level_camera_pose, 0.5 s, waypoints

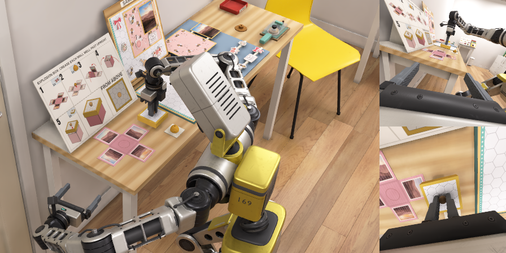R -42 1405 1672, 0 100 -1, 52 0 85, 17. L -256 1425 1250, 40 3 91, 91 -3 -40, 110. Base. Camera 2270, 5 66 75, 100 -7 0
R490851668500600499552500585017 L436856562540503591591497460110 B500500500

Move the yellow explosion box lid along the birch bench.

R491859674500600500553500585013 L439876566553500585585500447110
